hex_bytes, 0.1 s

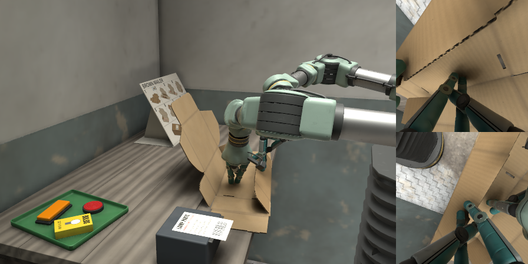R 217 397 965, -11 99 -7, -95 -9 30, 28, tips 0 38 126, 11 6 154, -15 5 155. L 117 444 944, -1 96 28, -31 27 -91, 24, tips 0 -33 130, 6 -14 154, -10 -5 154. Base. Camera 1286, 0 29 96, 100 0 0

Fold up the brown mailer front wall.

7FA81A81C800800800C8E8008008007FD80F7FF800800800800800800800800800CF780080080081A7FA801800800800800800800
